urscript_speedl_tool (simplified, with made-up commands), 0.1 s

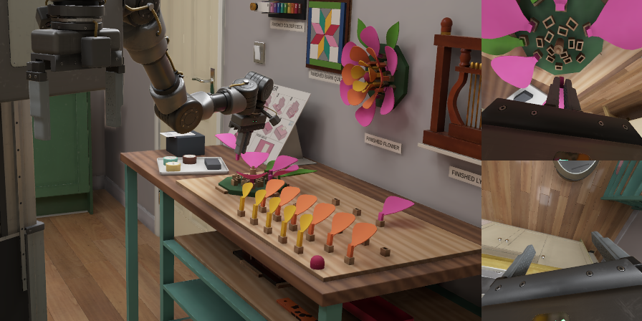R -206 172 908, 0 100 0, 59 0 81, 110. L 11 465 2095, -21 96 19, -68 -1 -73, 10. Base. Camera 1432, 1 23 97, 100 -2 0

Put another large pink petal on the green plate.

right: speedl(in_tool([0.000, 0.000, 0.000, 0.00, 0.00, 0.00]), a=5)
right: rq_move(0)
left: speedl(in_tool([0.002, -0.021, 0.101, -0.12, 0.07, -0.38]), a=5)
left: rq_move(233)
set_base([0.000, 0.000, 0.00])
